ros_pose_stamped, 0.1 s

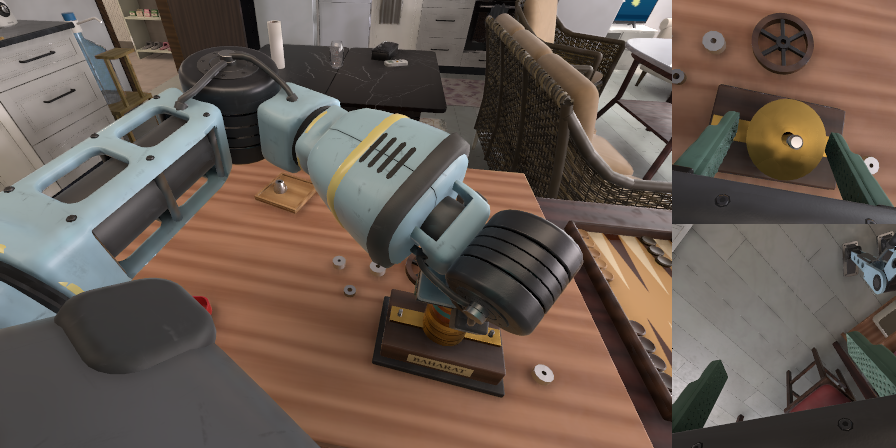R 14 -527 1052, 0 0 -100, 0 100 0, 110. L 489 93 924, 47 20 -86, 40 -92 1, 80. Base. Head 40 42. Camera 187 53 1293, 57 47 -67, 64 -77 0
right_pose: {position: {x: 0.0139, y: -0.5266, z: 1.0522}, orientation: {x: 0.000, y: -1.000, z: 0.001, w: 0.000}}
right_gripper: {position: 0.1100}
left_pose: {position: {x: 0.4891, y: 0.0935, z: 0.9238}, orientation: {x: -0.944, y: -0.199, z: -0.258, w: 0.051}}
left_gripper: {position: 0.0796}
base: {forward: 0.0000, left: 0.0000, turn_left: 0.000}
head: {pan: 0.692, tilt: 0.734}

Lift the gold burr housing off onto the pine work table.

right_pose: {position: {x: 0.0139, y: -0.5267, z: 1.0522}, orientation: {x: 0.000, y: -1.000, z: 0.001, w: 0.000}}
left_pose: {position: {x: 0.4891, y: 0.0935, z: 0.8968}, orientation: {x: -0.944, y: -0.199, z: -0.258, w: 0.050}}
head: {pan: 0.690, tilt: 0.734}
